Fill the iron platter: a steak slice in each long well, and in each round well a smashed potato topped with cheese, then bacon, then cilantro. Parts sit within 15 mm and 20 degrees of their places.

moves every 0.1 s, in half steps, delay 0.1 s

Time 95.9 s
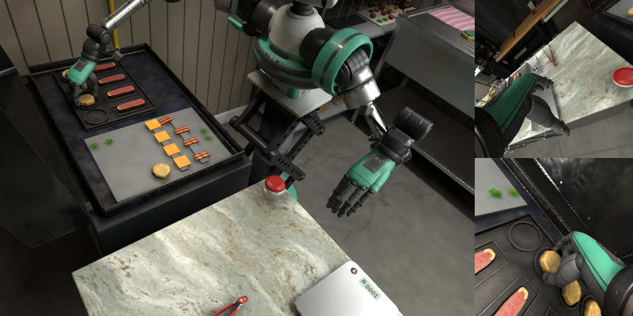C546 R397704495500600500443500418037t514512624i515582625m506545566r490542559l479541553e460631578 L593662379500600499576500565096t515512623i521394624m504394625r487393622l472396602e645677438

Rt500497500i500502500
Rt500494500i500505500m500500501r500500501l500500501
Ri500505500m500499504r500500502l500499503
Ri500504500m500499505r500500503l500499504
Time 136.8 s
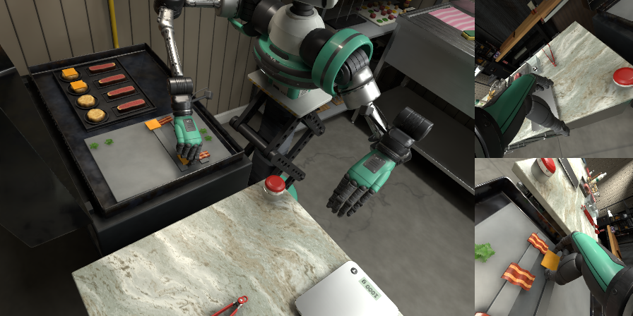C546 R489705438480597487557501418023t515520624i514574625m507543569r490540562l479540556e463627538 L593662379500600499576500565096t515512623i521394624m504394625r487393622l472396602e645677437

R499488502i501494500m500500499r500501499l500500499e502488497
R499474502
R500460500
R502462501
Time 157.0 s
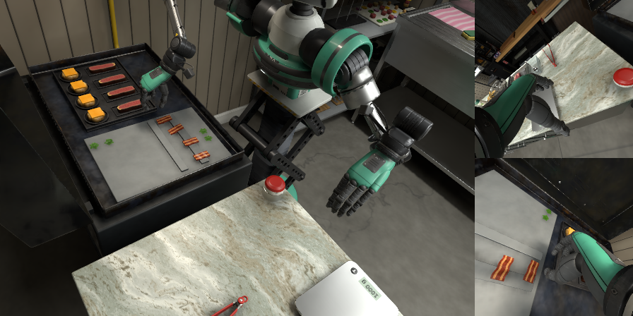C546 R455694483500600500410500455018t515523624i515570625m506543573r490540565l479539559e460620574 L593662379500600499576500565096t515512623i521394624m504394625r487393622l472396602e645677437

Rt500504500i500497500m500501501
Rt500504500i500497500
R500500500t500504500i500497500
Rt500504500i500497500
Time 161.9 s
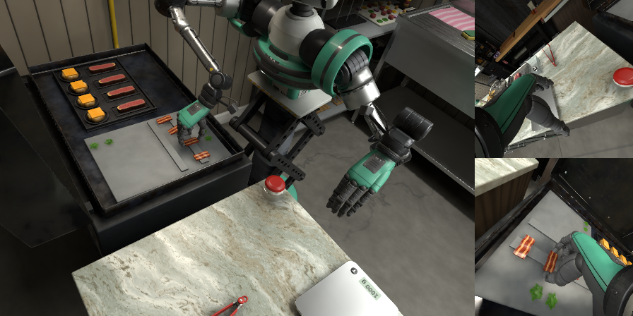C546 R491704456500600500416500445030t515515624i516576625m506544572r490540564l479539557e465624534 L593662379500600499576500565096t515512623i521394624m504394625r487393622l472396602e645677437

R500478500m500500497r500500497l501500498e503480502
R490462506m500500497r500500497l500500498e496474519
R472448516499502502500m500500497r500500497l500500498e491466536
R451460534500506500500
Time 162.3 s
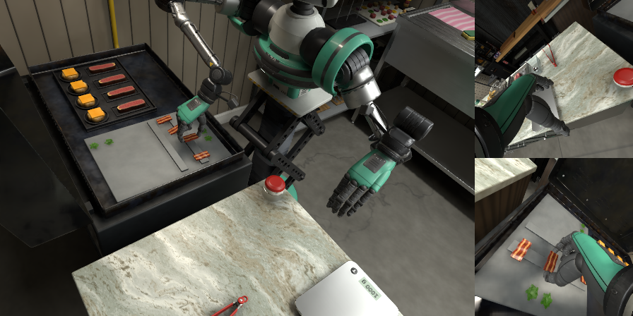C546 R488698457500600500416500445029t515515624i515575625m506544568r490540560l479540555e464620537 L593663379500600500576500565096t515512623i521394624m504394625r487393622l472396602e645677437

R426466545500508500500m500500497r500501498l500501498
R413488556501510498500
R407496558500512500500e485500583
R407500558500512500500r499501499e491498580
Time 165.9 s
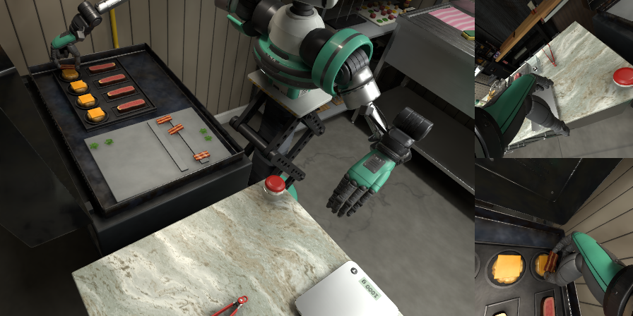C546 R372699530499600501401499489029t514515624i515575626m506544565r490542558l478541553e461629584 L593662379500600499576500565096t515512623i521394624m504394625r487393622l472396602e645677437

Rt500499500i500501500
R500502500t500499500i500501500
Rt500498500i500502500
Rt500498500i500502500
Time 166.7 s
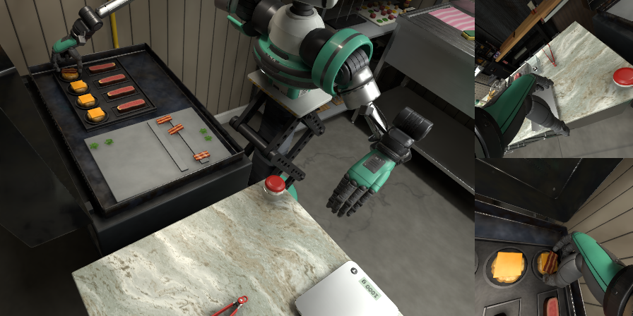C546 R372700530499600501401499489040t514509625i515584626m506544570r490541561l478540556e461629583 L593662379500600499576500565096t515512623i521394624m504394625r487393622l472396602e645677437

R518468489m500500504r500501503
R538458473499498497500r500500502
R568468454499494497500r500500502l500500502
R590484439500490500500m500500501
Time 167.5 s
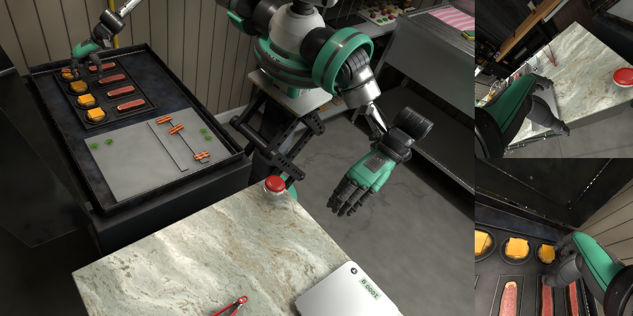C546 R400694511500600501402500479042t515507624i515586626m506544574r490540566l478539560e463624589 L593662379500600500576500565096t515512623i521394624m504394625r487393622l472396602e645677438

R601500431500488500500e496490484
R600500430500488500500
R600500430501488498500
R601500431501488498500
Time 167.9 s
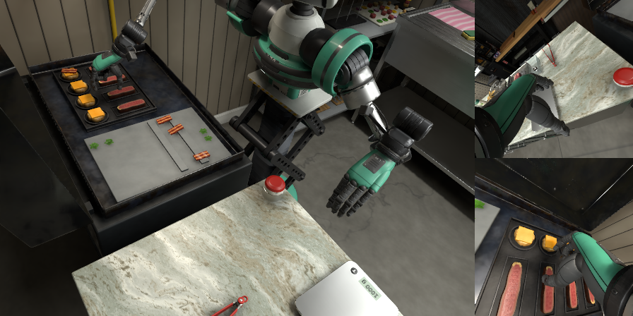C546 R420694497499600500404499471042t515508624i515586626m506544574r490540566l478539560e462623585 L593662379500600499576500565096t515512623i521394624m504394625r487393622l472396602e645677438

R601500431501488498500e489486450
R601498431498488499500e491480447
R600500430498486499500
R601500431500486500500
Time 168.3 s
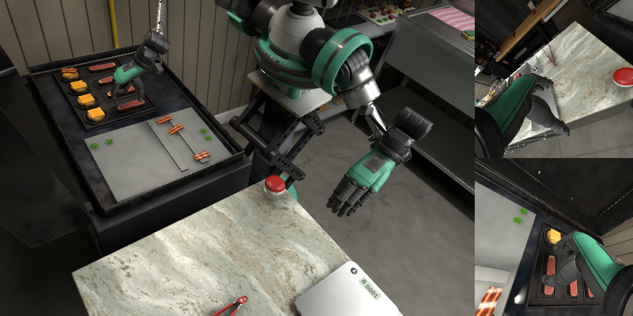C546 R440694483499600500407499463042t515508624i515586626m506544574r490540566l478539560e460620574 L593662379500600499576500565096t515512623i521394624m504394625r487393622l472396602e645677438

R601500431501488498500
R601500431501488498500e499486421
R600500430498488499500e504488417
R600500430500488500500e508490413
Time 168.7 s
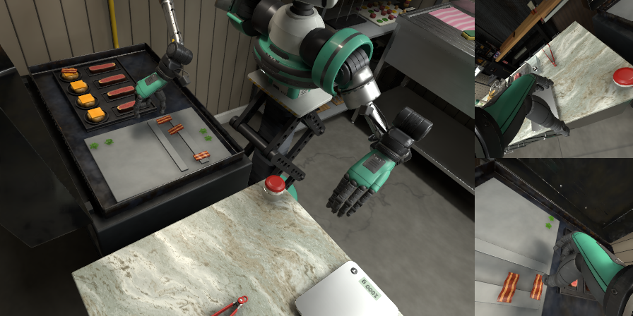C546 R460694469499600500411500455042t515508624i515586626m506544574r490540566l478539560e460618558 L593662379500600499576500565096t515512623i521394624m504394625r487393622l472396602e645677438

R600500433500488500500e514494411
R601498431500488500500e520494408
R601498431498488499500e525502408
R601498431498488499500e532504408
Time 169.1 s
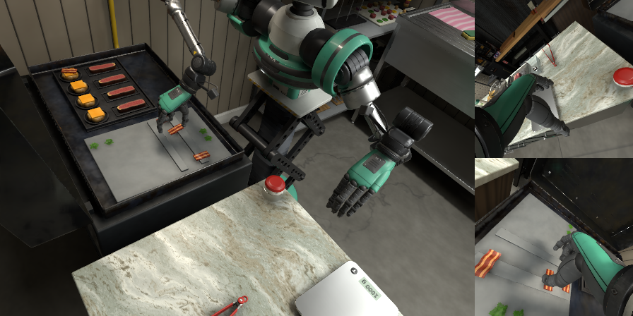C546 R480693455499600500415499448042t515508624i515586626m506544574r490540566l478539560e464617540 L593662379500600499576500565096t515512623i521394624m504394625r487393622l472396602e645677438

R599502432e538508409
R590510439500496500500e541510415
R572522451e538518430
R546526468e527520453
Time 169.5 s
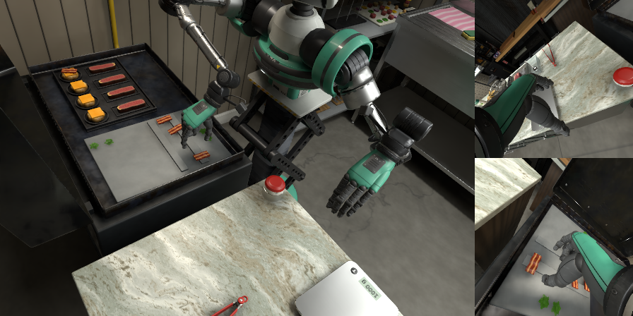C546 R498695443499600500417499445042t515508624i515586626m506544574r490540566l478539560e472619523 L593662379500600499576500565096t515512623i521394624m504394625r487393622l472396602e645677437

R521518487e512512479
hold
hold
hold
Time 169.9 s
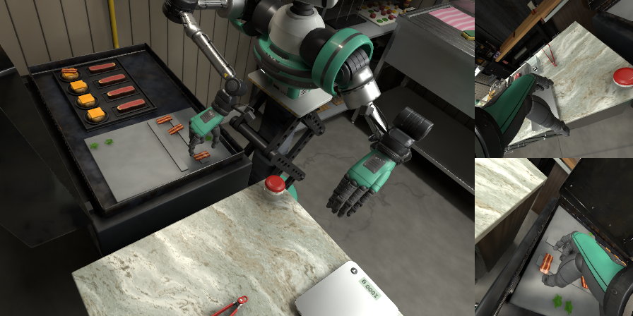C546 R501698441499600500417499445042t515508624i515586626m506544574r490540566l478539560e474621520 L593662379500600499576500565096t515512623i521394624m504394625r487393622l472396602e645677438

R500500500
hold
hold
hold
R499510502
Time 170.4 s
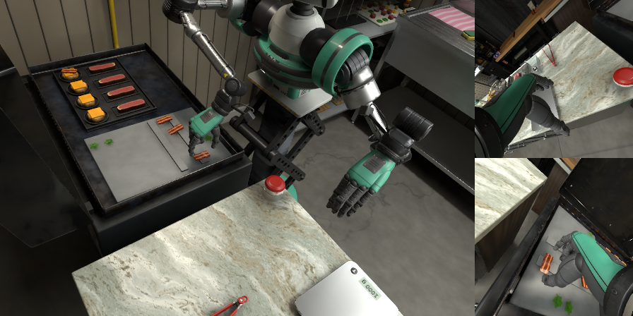C546 R501698441499600500417499445042t515508624i515586626m506544574r490540566l478539560e474621520 L593662379500600499576500565096t515512623i521394624m504394625r487393622l472396602e645677438

R497522501
R498528499
R498526499t500502500i500498500
R500518500t500504500i500496500
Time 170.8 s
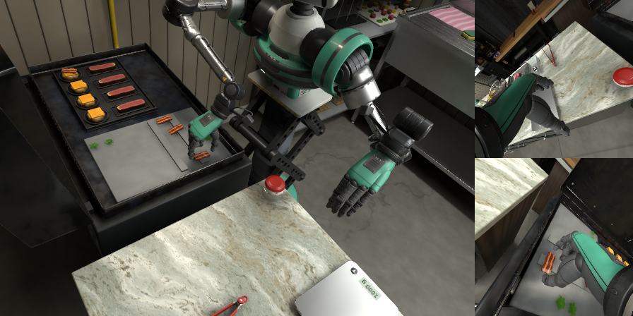C546 R501703441499600500417499445042t515508624i515585626m506544574r490540566l478539560e474623519 L593662379500600499576500565096t515512623i521394624m504394625r487393622l472396602e645677438

R499510502
Rt500504500i500496500
R499502502t500504500i500496500
R500500500i500495500
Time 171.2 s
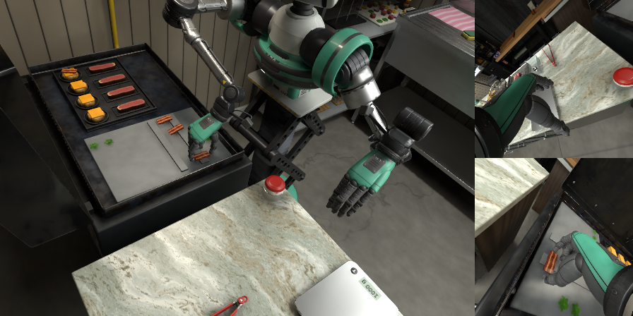C546 R500704441499600500417499445034t515513624i515580626m506544574r490540566l478539560e474624519 L593662379500600499576500565096t515512623i521394624m504394625r487393622l472396602e645677438

Rt501503500i500495500
Rt501504500i500494500
Rt500501500i500498500
Rt500505499i501494499m500500498r500500498l501500498
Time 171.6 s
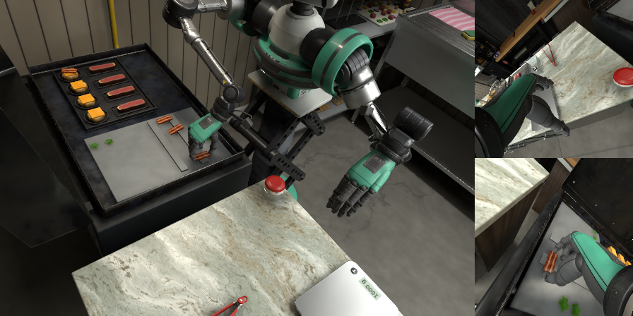C546 R501704441499600500417499445031t515514625i515576626m506544574r490540566l478539560e474624519 L593662379500600499576500565096t515512623i521394624m504394625r487393622l472396602e645677438

R500492500t500506499m500500497r500500497l501500497
R499476502t500508499i500493499m500500497r500500497
R488460509m500500497r500500497l500500497e493472517
R467452522500502500500m500500497r500500497
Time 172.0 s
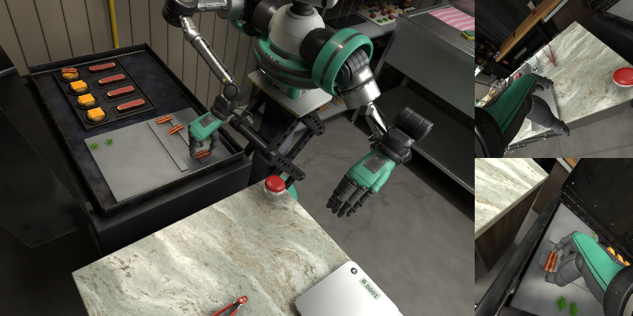C546 R500700442499600500417499445029t515515624i515575625m506544571r490540563l479539557e473622520 L593662379500600500576500565096t515512623i521394624m504394625r487393622l472396602e645677438

R441460535501506498500m500500497r500500497l500500498
R418476550501510498500m500500497r500501498l500501498
R405492557500512500500e461488577
R402498559500512500500m500501498r500501499e466492580
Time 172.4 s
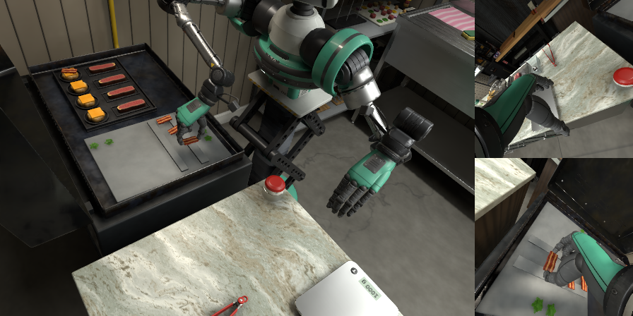C546 R485695451500600500414500450029t515516624i515575625m506544567r490540560l478540554e466618533 L593662379500600499576500565096t515512623i521394624m504394625r487393622l472396602e645677438

R404500560500512500500e472494581
R404500560502512501500r500501499l500501499
R404502560502512501500
R403498557502512501500
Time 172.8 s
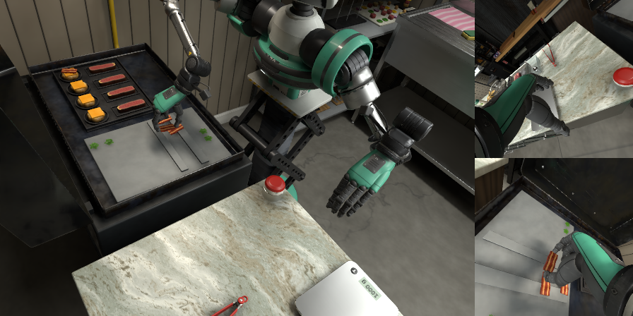C546 R466695462500600500410500457029t515516624i515575625m506545566r490541559l478541553e461618549 L593662379500600499576500565096t515512623i521394624m504394625r487393622l472396602e645677437

R402498559500514500500e491502573
R402500559500514500500e494500570
R404500560500512500500e497506565
R405500558502512501500e499506562
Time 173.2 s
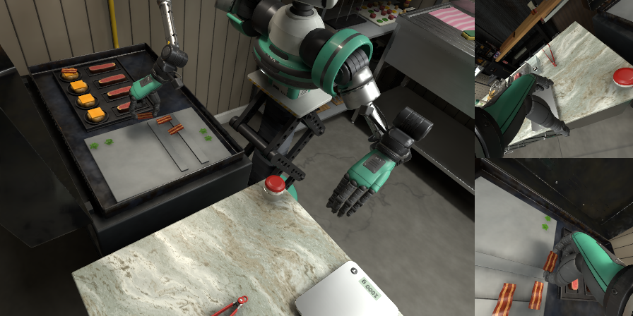C546 R446695474500600500406500465029t515516624i515575625m506545566r490542558l478541553e460619564 L593662379500600499576500565096t515512623i521394624m504394625r487393622l472396602e645677437

R405500558502514501500e501508558
R403498557499514502500e503508550
R404500560500512500500e504512546
R402498559500512500500e505508540
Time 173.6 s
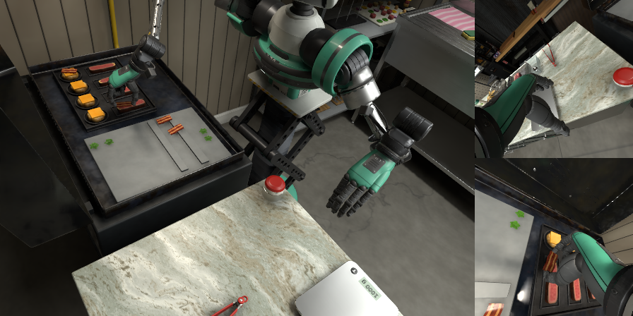C546 R427695486500600501404500474029t515516624i515575625m506545566r490542558l478541553e460621574 L593662379500600500576500565096t515512623i521394624m504394625r487393622l472396602e645677437

R404500560500512500500e504508532
R405500558499512502500e504508525
R405500558501512503500e502508517
R402500559502514501500t499506499i501493499e501508510
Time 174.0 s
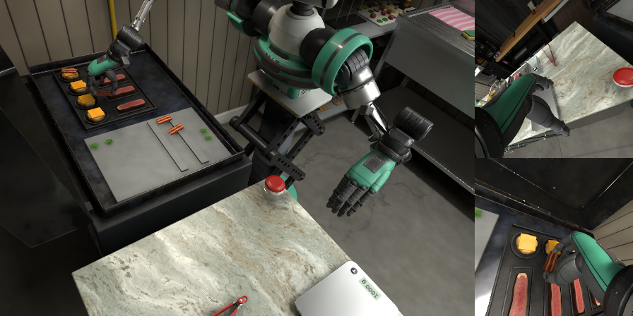C546 R408695498500600501402500482029t515516624i515575625m506545566r490542558l478541553e461623579 L593662379500600499576500565096t515512623i521394624m504394625r487393622l472396602e645677438

R405500557500512500500e500506507
R409500554
R422502548
R441508538
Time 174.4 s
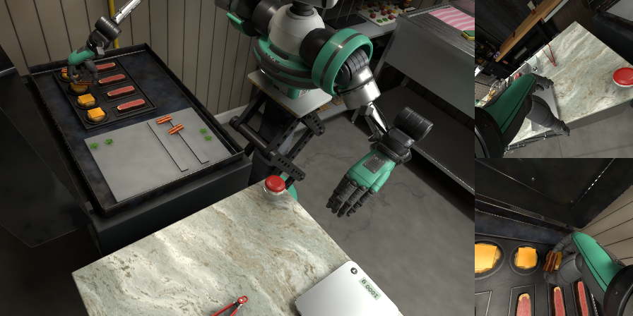C546 R390695509501600501401501487030t514515624i515575625m506545566r490542558l478541553e461624580 L593662379500600499576500565096t515512623i521394624m504394625r487393622l472396602e645677438

R464508523
R483504509
hold
hold
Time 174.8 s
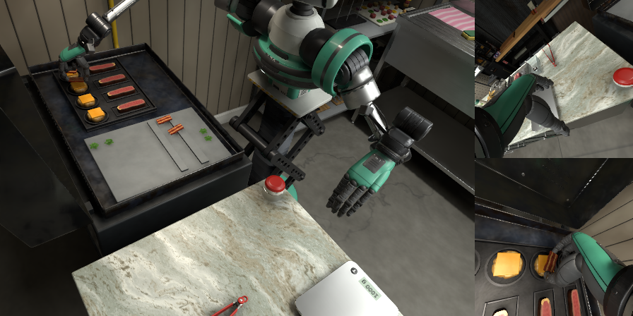C546 R385697512501600501401501487030t514515624i515575625m506545566r490542558l478541553e460626580 L593662379500600499576500565096t515512623i521394624m504394625r487393622l472396602e645677438

hold
hold
Rt501507500
hold
hold
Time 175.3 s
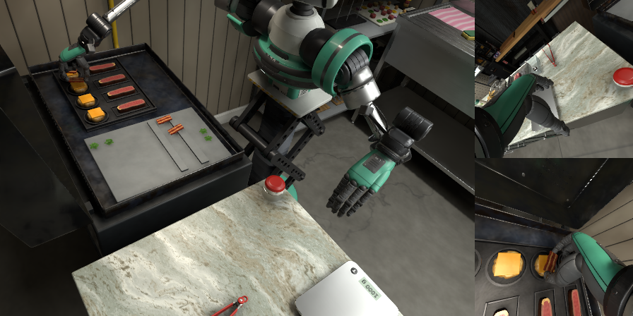C546 R385697512500600501401500487029t514515624i515575625m506545566r490542558l478541553e460626580 L593662379500600499576500565096t515512623i521394624m504394625r487393622l472396602e645677438

R500512500
R500524500t501505500i501495500
R500522500t500502500i500498500
R500510500t500499500i500501500
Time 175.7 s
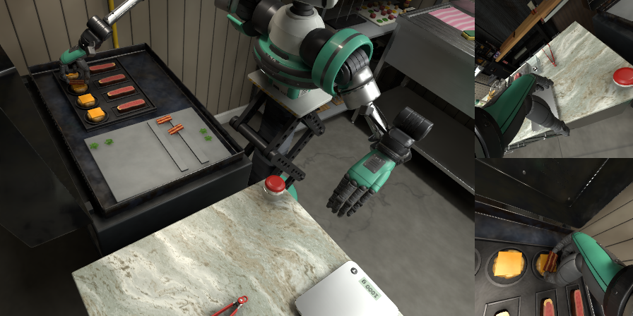C546 R385700512500600501401501487030t514515625i515575626m506545566r490542558l478541553e460627579 L593662379500600499576500565096t515512623i521394624m504394625r487393622l472396602e645677438

Rt500499500
Rt500498500i500502500
Rt500498500i500502500
R500500500t500495500i500506500m500500501r500500501l500500501
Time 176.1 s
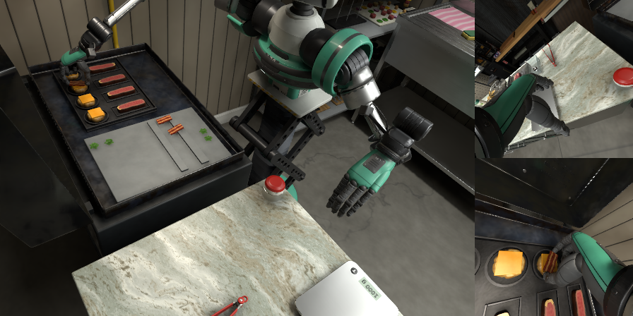C546 R385700512500600501401500487033t514513625i515578626m506545566r490542558l478541553e460627579 L593662379500600499576500565096t515512623i521394624m504394625r487393622l472396602e645677438

Ri500507500m500499505r500500503l500500502
Rt501497500i500505500m500500505r500500504l501498505
R503496499m500500505
R512478495t501500500m500500504r500500502
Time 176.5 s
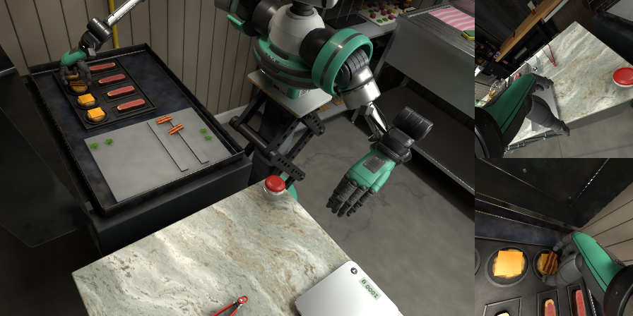C546 R385700512500600501401500487040t515509625i515584626m506544571r490541562l479539557e460627579 L593662379500600499576500565096t515512623i521394624m504394625r487393622l472396602e645677438

R522460490499496502500t500504500i500498500m500499503r500499504l500500502
R535462483499482502500t500509500i500492500l500500502e507482525
R546478480500470500500t500502500i500496500
R553492475501462498500t500504500i500495500m500500499r500500499l500500499
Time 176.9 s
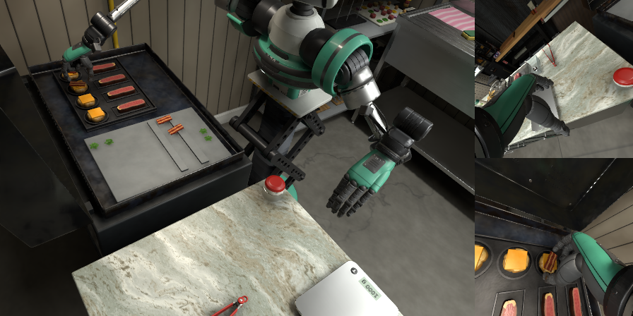C546 R391694509499600500403499476032t515515625i515579626m506543574r490540566l479539560e462624583 L593662379500600499576500565096t515512623i521394624m504394625r487393622l472396602e645677438

R556498474501460498500t500500499m500500501r499500500l501500500
R554500473500460500500t500503500i500494500m500500501r500499500
R553498475500460500500t500504500r500500501l500500501
R553498475500460500500t500504500
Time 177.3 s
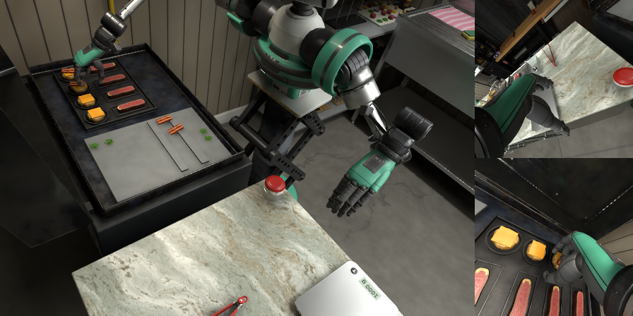C546 R402694504499600501413500451027t515517624i515574626m506543574r490540566l479539560e463625588 L593662379500600499576500565096t515512623i521394624m504394625r487393622l472396602e645677438

R554498473498460499500t500501500i500498500
R554500473498460499500t500505500i500494499m500500498r500500498l500500499
R554500473500460500500t500501500i499500500m500501500r500500499l501500500e503498511
R553500475500460500500t500501500i500502500e501496505
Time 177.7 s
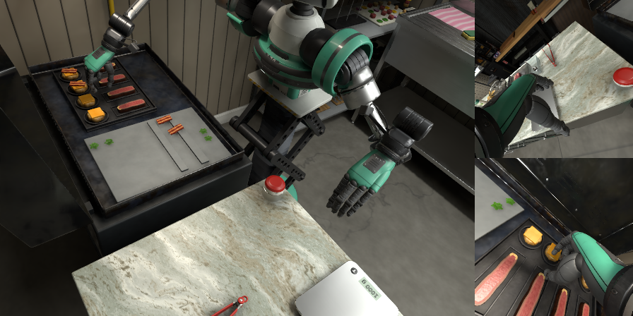C546 R413694498499600501430500428021t515521624i515570625m506543573r490540565l479539559e464626591 L593662379500600499576500565096t515512623i521394624m504394625r487393622l472396602e645677438

R553498475498460499500m500500501r500500501e500498504
R553500475499460497500
R554500473500460500500
R554500473500460500500
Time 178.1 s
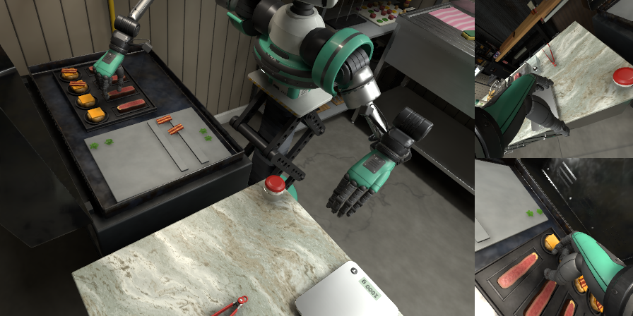C546 R424694493499600500453500412023t515521624i515573626m506544574r490540566l479539560e464626591 L593662379500600499576500565096t515512623i521394624m504394625r487393622l472396602e645677438

R554500473500462500500
R554500473500462500500
R554498473498460499500
R553498475498460499500e493496484
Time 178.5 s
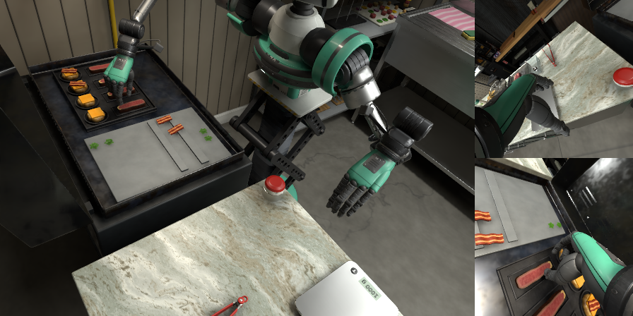C546 R435693488499600500478500402023t515521624i515573626m506544574r490540566l479539560e463626589 L593662379500600499576500565096t515512623i521394624m504394625r487393622l472396602e645677438

R553500475501460498500
R554500473500460500500
R554500473500460500500
R553500475500460500500
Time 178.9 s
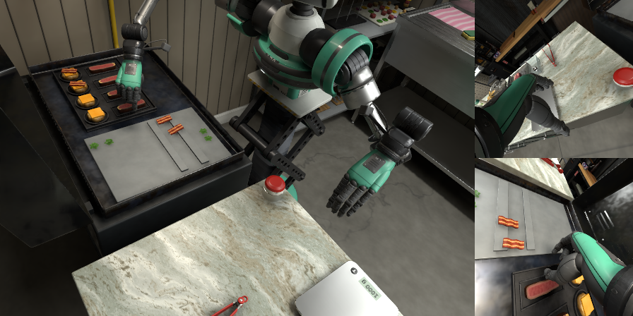C546 R445694482499600500506500400023t515521624i515573626m506544574r490540566l479539560e462626585 L593662379500600499576500565096t515512623i521394624m504394625r487393622l472396602e645677437

R553500475500460500500
R554500473498460499500
R554500473499460497500
R554500473501460498500e492500466
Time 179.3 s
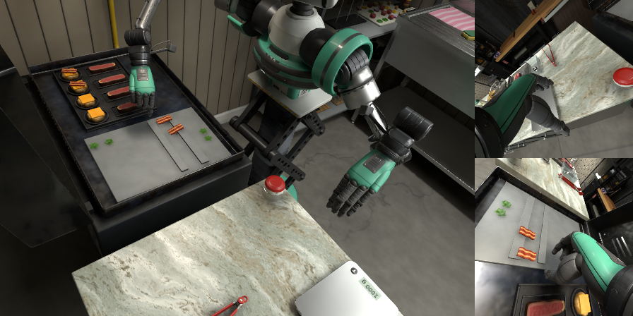C546 R456694477499600499533500406023t515521624i515573626m506544574r490540566l479539560e460628579 L593662379500600499576500565096t515512623i521394624m504394625r487393622l472396602e645677437

R554498473500462500500e492500461
R560500472500464500500e493498459
R563506471500470500500
R560518472500482500500
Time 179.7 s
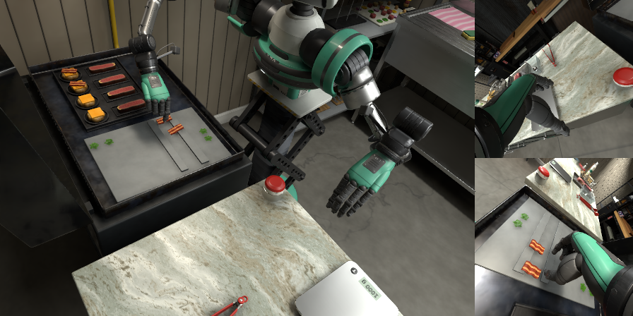C546 R468694472499600500556500417023t515521624i515573626m506544574r490540566l479539560e459628571 L593662379500600499576500565096t515512623i521394624m504394625r487393622l472396602e645677437

R548530477
R529526486
hold
hold
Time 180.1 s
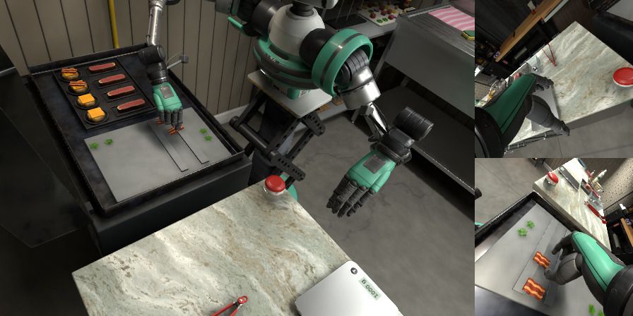C546 R475698468499600500558500418023t515521624i515573626m506544574r490540566l479539560e458629567 L593662379500600499576500565096t515512623i521394624m504394625r487393622l472396602e645677437

hold
hold
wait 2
R505510503
R509522505
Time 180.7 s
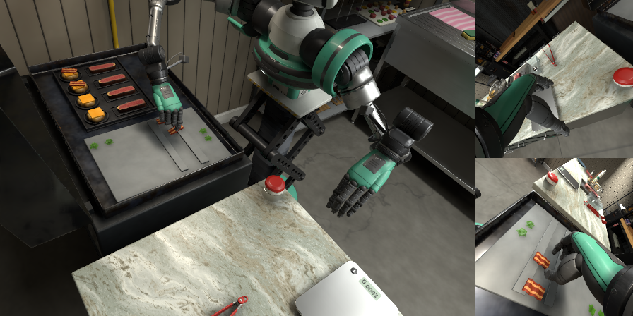C546 R475699468499600499558500418023t515521624i515573626m506544574r490540566l479539560e458629567 L593662379500600499576500565096t515512623i521394624m504394625r487393622l472396602e645677437

R508528507
R502524504501500498500
R502520501
R500516500
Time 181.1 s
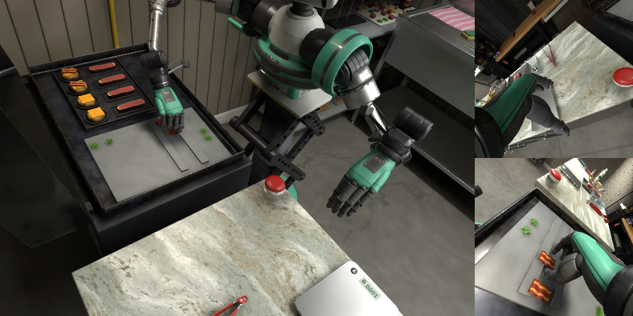C546 R476704469500600500558500418023t515521624i515573626m506544574r490540566l479539560e458631567 L593662379500600499576500565096t515512623i521394624m504394625r487393622l472396602e645677437

R500510500
Re500492496
hold
hold
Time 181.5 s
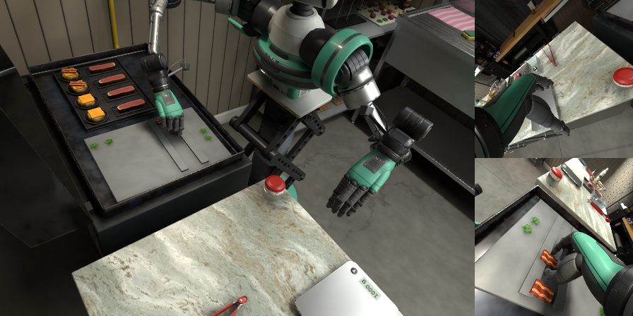C546 R476705469500600500558500418023t515521624i515573626m506544574r490540566l479539560e458631566 L593662379500600499576500565096t515512623i521394624m504394625r487393622l472396602e645677437

hold
Rt500505500i500495500
R500498500
Rt500505500i500495500
R500500500t500504500i500495500
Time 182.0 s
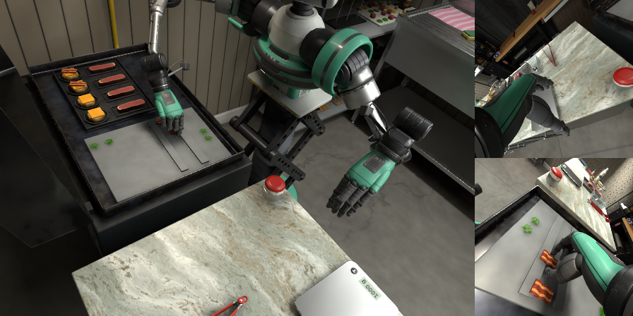C546 R476705469500600500558500418017t515525624i516569626m506543574r490540566l479539560e458631566 L593662379500600499576500565096t515512623i521394624m504394625r487393622l472396602e645677438

Rt500504500i500495500
Rt500504500i500494500
Rt500504500i500494500
Rt500503499i500496499l500500499
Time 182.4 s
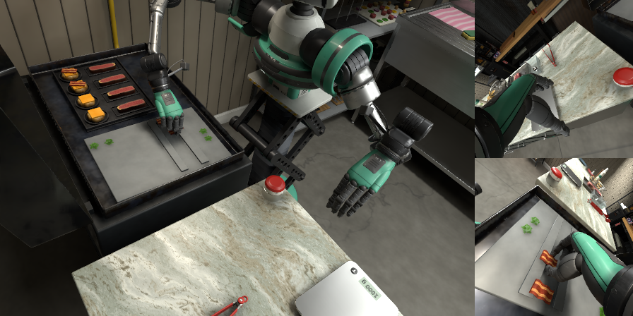C546 R476705469500600500558500418011t515528625i515564626m506543574r490540566l479539560e458631566 L593662379500600499576500565096t515512623i521394624m504394625r487393622l472396602e645677438

R502500501502500501500t501506498i501493497m500500497r500500497l500500498
Rl500500497
Rt500509498i501493498m500500497r500500497
Rm500500497r500500497l500500497
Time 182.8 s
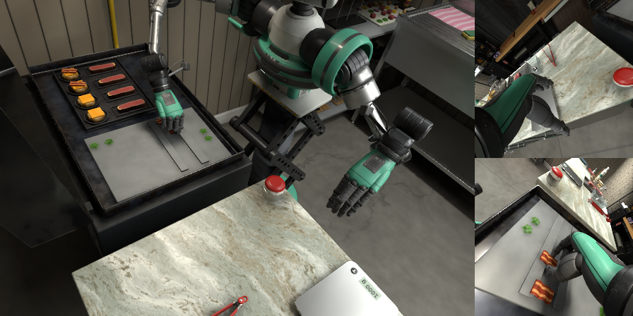C546 R476705469500600501558501418010t515528624i516563625m506544571r490540563l479539557e458631566 L593662379500600499576500565096t515512623i521394624m504394625r487393622l472396602e645677438

R500490500m500500497r500500497
R499476502
R489460503499502502500t501507499m500500497r500501498l500501498
R474448508498506503500
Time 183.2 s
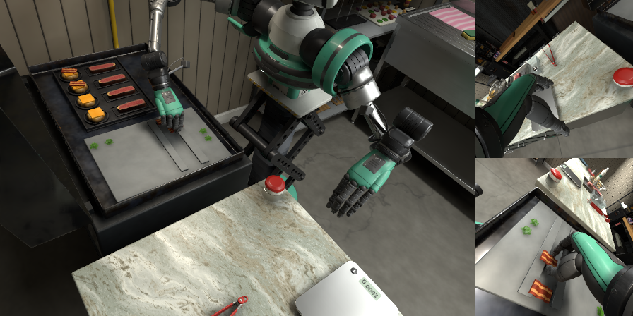C546 R475701469499600500557501418009t515529624i516563625m506544568r490540560l479540554e458629567 L593662379500600499576500565096t515512623i521394624m504394625r487393622l472396602e645677438

R449452517497512505500
R422468527498516508500i501492498m500501498r500501499l500501499
R403486532497518510500e506496538
R398494534497518510500e506500538
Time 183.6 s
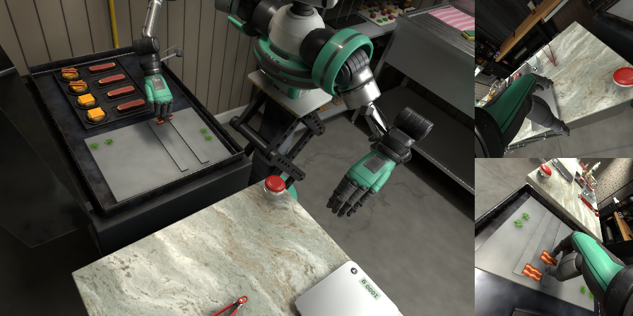C546 R461694474494600499549502413010t515529625i516563625m506545565r490542559l478541553e459628575 L593662379500600500576500565096t515512623i521394624m504394625r487393622l472396602e645677438

R398498534497520510500e506502533
R398504534497520510500e504508525
R397496531496520511500e506498522
R400502535497518510500
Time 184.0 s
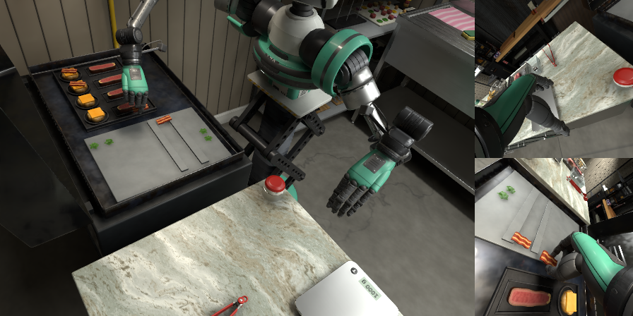C546 R440695480488599497537502407010t515529625i516563625m506545565r490542559l478541553e460628580 L593662379500600500576500565096t515512623i521394624m504394625r487393622l472396602e645677437

R399498532496518511500
R400504535497520510500
R397500531496520511500
R397498531496520511500
